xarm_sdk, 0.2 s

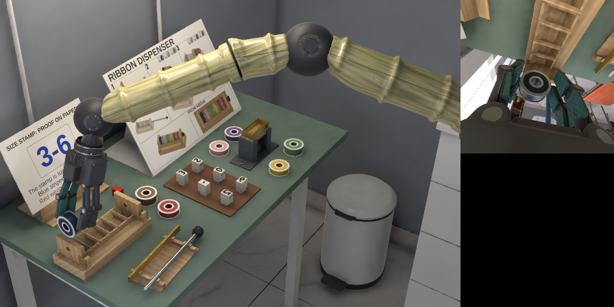R 1063 -226 123, 23 31 -92, -79 61 1, 55. Camera 754 986 1153, -2 -81 -58, -100 3 0
arm.set_servo_cartesian([1063.2, -226.2, 122.8, 179.7, 22.7, -127.7])
arm.set_gripper_position(416)

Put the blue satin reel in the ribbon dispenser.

arm.set_servo_cartesian([1063.5, -228.7, 122.3, 179.7, 22.7, -127.7])
arm.set_gripper_position(343)
